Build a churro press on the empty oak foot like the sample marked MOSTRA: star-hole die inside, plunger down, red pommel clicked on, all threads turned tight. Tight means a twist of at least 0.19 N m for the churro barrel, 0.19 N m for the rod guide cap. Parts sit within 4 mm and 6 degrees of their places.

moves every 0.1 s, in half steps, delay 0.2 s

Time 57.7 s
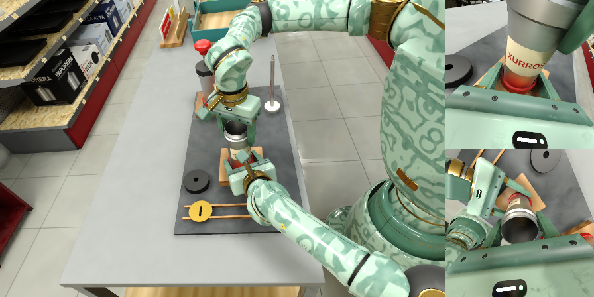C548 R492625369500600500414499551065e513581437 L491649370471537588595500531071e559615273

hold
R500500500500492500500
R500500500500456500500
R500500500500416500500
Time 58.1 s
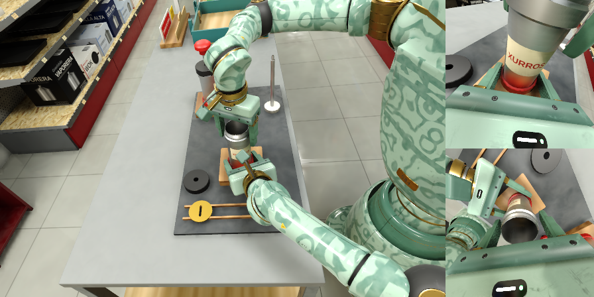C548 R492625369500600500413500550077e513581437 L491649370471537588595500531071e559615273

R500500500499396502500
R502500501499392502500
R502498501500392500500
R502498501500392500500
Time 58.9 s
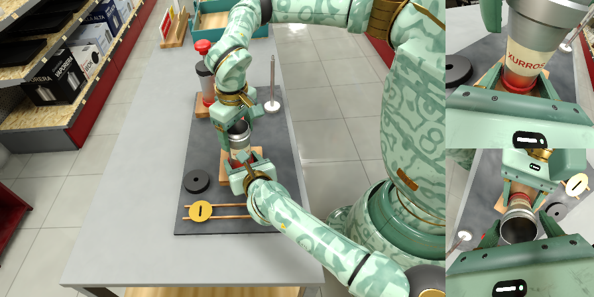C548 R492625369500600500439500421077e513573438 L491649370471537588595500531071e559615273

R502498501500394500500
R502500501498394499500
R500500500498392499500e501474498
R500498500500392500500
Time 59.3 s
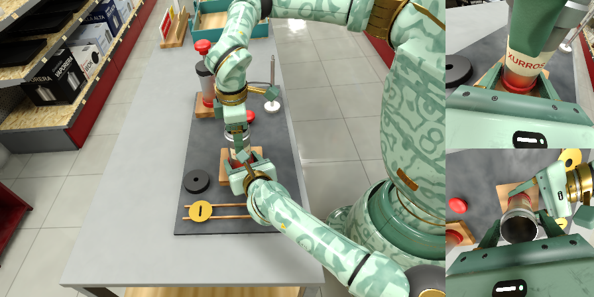C548 R492625369500600500515500401077e513569438 L491649370471537588595500531071e559615273

R500498500500394500500
R502500501500394500500
R500500500500392500500
R500498500498392499500
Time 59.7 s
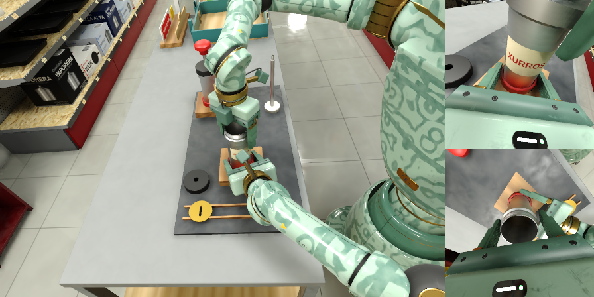C548 R492625369500600500582500443077e513564437 L491649370471537588595500531071e559615273

R500498500498394499500
R500500503500394500500
R500500500500392500500
R500500500500400500500
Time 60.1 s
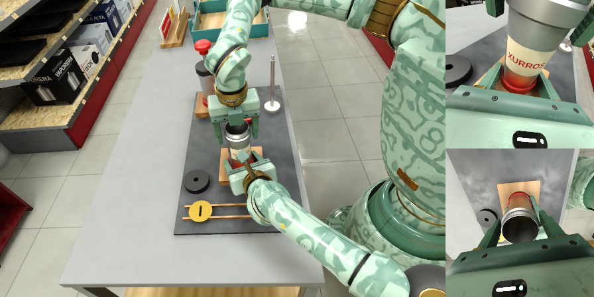C548 R492625369500600500598500520077e514562437 L491649370471537588595500531071e559615273

R500498500498438499500
R502498501500478500500
hold
R500500500500500500476
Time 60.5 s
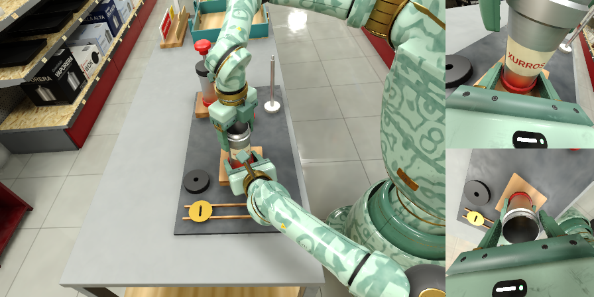C548 R492625369500600500571500570077e514559437 L491649370471537588595500531071e559615273

R500500500
hold
hold
R500500500500508500500
R500500500500546500500
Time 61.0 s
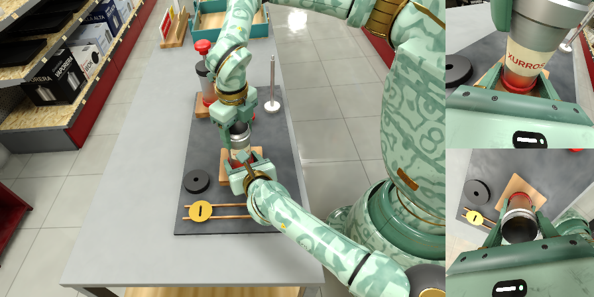C548 R492625369500600500571500571064e514559437 L491649370471537588595500531071e559615273

R500500500500586500500
R500500500500604500500
R500500500500608500500
R498500499500608500500
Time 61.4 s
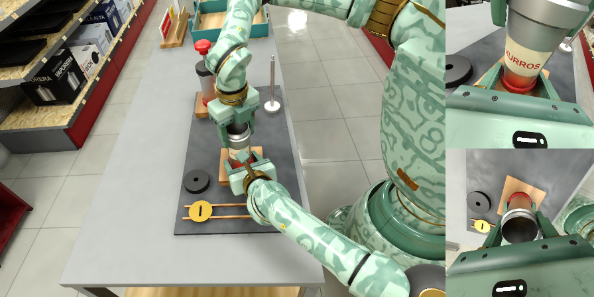C548 R492625369500600500590500544064e514561437 L491649370471537588595500531071e559615273

R498500499500606500500
R498500499500606500500
R500500500500608500500
R500500500500608500500
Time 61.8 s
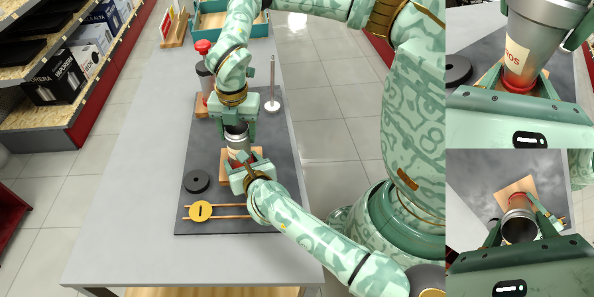C548 R492625369500600500594500465064e514564438 L491649370471537588595500531071e559615273

R500500500500606500500
R498500499500606500500
R498500499500608500500e498510496
R498500499500608500500
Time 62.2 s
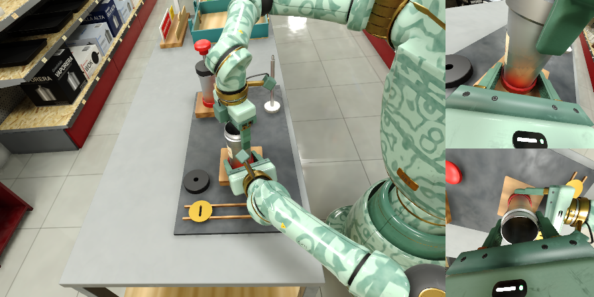C548 R492625369500600500540500408064e513568438 L491649370471537588595500531071e559615273

R500500500500608500500
R500500500500606500500
R500500500500606500500
R498500499500608500500
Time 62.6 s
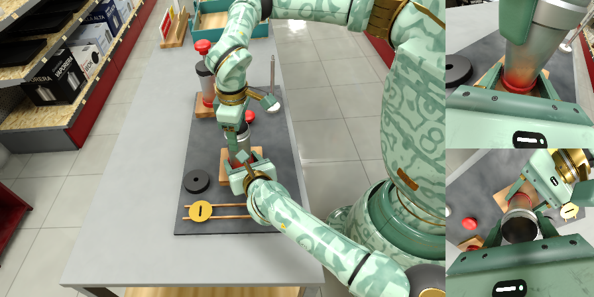C548 R492625369500600500461500408064e513571438 L491649370471537588595500531071e559615273

R498500499500608500500
R500500500500608500500
R500500500500608500500
R498500499500606500500
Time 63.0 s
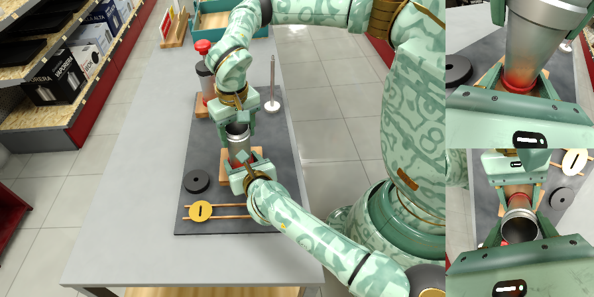C548 R492625369500600500406500465064e513575438 L491649370471537588595500531071e559615273

R498500499500600500500
R500500500500564500500
R500500500500526500500
hold
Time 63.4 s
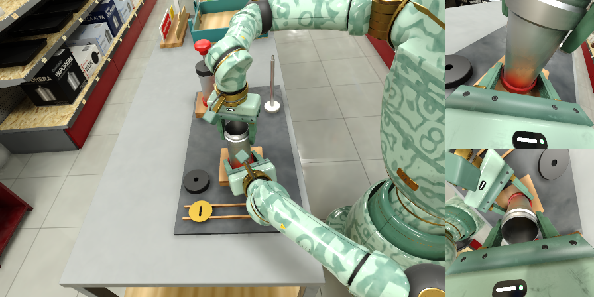C548 R492625369500600500408500540064e513580437 L491649370472537589595500530072e559615274

hold
R497500500500504500515
hold
R500500500
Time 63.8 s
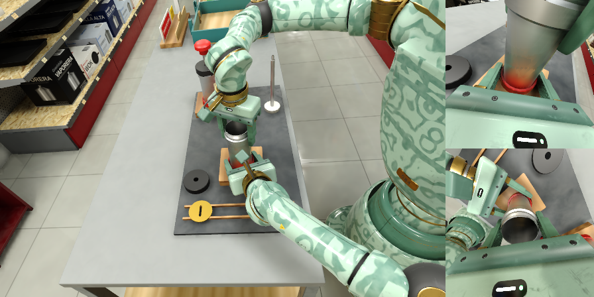C548 R492625369500600500413500549064e513580437 L491649370473537589596500529070e559616274

hold
R503494500
R502472501
R502446501
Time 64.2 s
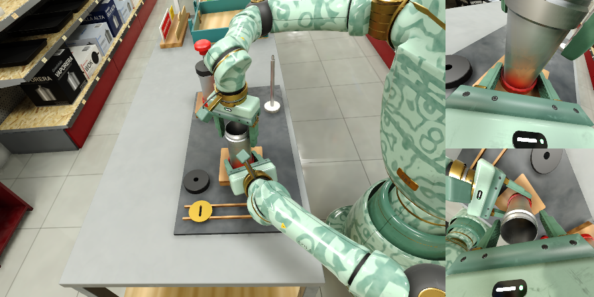C548 R492625369500600500414500550079e513580437 L491649370471537588595501531070e559616274

R504428511500492500500
R512426524500484500500
R521442542500478500500
R527462554500472500500
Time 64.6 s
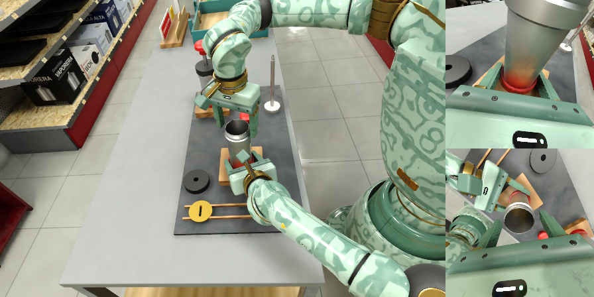C548 R493615370500600500412500548079e513575438 L491649370471537588595501530070e559616274

R525476553500466500500
R521484547501464498460
R521486544501464498460
R523486546501462498469
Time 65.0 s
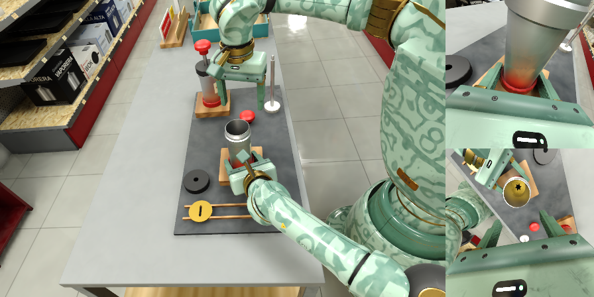C548 R497606380499600499404499529079e518569447 L491649370471537588595501531070e559616274

R526486551500462500500
R525486555500464500500
R527486559501464498500
R530486562501462498500
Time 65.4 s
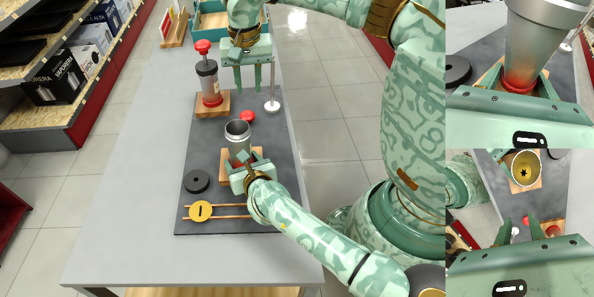C548 R502603390499600499400499502034e526567456 L491649370471537588595501531070e559616274

R530486562500462500500
R529486561500464500500
R527488557501464498500
R527492554501462498500
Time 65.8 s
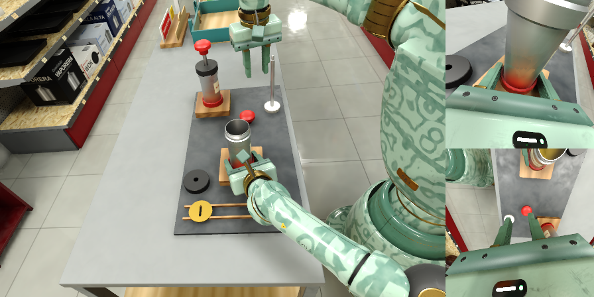C548 R508600403499600499404499473034e537566467 L491649370471537588595501531070e559616274

R523492551502462501500
R521494547502462501500
R519496540501464498500
R519498540501464498500
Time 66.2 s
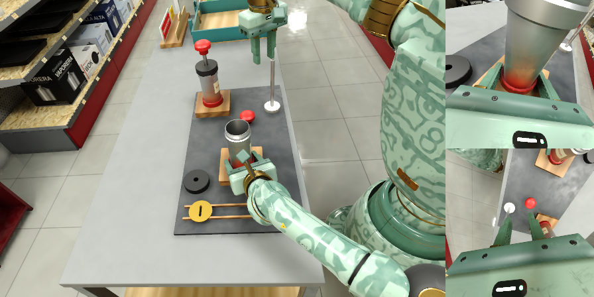C548 R514598415499600499415499448034e549567474 L491649370471537588595501531070e559616274

R523502548500468500500
R527508557500476500500
R521512542501482498500
R511514519500488500500
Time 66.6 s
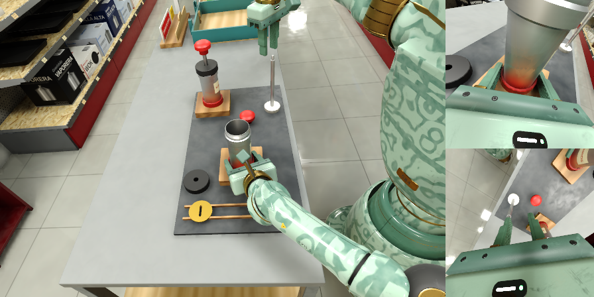C548 R518598425499600499431499427034e559570479 L491649370471537588595501531070e559616274

R502510504502494501500
hold
hold
hold
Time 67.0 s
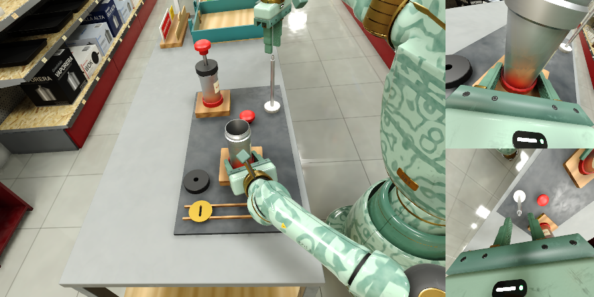C548 R521601431499600500439499421034e567572481 L491649370471537588595501531070e559616274

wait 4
R500500500
hold
hold
R500518500
R500536500e509514505
R502546501
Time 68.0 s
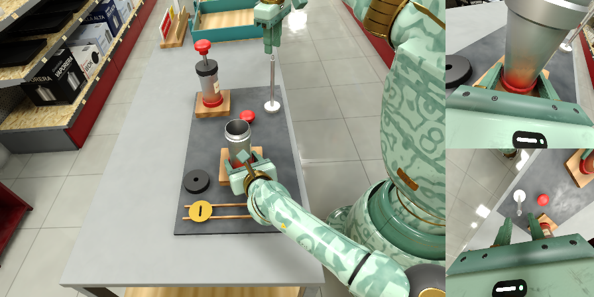C548 R521601431499600500439500421034e567572481 L491649370471537588595501531070e559616274

R502548501
R503550500
R503546500
R502534501
